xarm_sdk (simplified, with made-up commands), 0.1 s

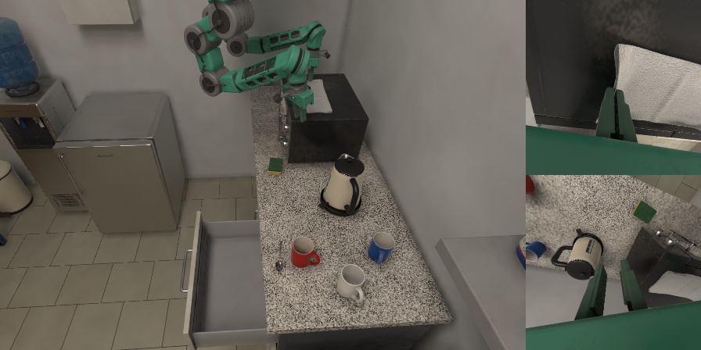R 243 -356 1294, 17 10 -98, -52 85 0, 24. L 375 136 1197, 0 -6 -100, -2 -100 6, 2. Base. Camera 29 -1355 1953, 5 73 -69, 100 -6 1
right.set_servo_cartesian([243.0, -355.7, 1294.1, -179.9, 11.5, -148.3])
right.set_gripper_position(198)
left.set_servo_cartesian([374.6, 135.6, 1197.3, 176.6, -0.1, -0.9])
left.set_gripper_position(15)
base.move(0.0, 0.0, 0.0)

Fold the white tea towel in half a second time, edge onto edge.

left.set_servo_cartesian([375.0, 132.7, 1200.6, 176.8, 0.1, -1.1])
left.set_gripper_position(0)
